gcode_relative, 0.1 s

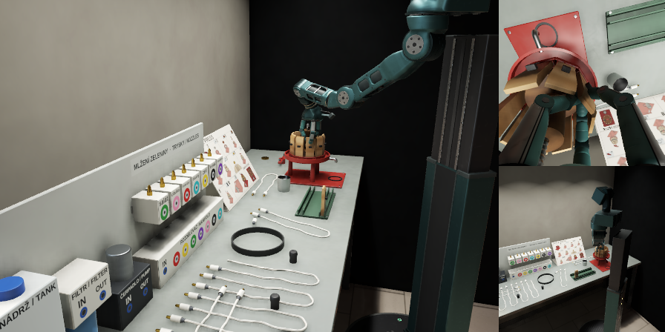R 276 -493 204, 9 7 -99, 94 31 11, 6, tips 0 -7 149, 16 9 152, -7 4 149. Base. Camera 926 1255 637, -20 -94 -29, -98 21 -1

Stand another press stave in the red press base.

G91 G1 X0.0 Y0.0 Z0.0 A0.0 B0.0 C0.0 S0.0
M100 (thumb) 0.0 -11.0 5.0
M100 (index) 12.0 6.0 8.0
M100 (middle) -11.0 7.0 8.0
